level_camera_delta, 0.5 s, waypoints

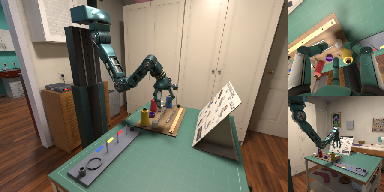R 103 290 704, 1 100 0, -100 1 -10, 50, tips 0 -33 153, 29 17 153, -29 17 152. Base. Camera 452, 0 32 95, 100 0 0

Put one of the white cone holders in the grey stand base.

R467584524501508502499t500500500i500500500m500500500 B500500500
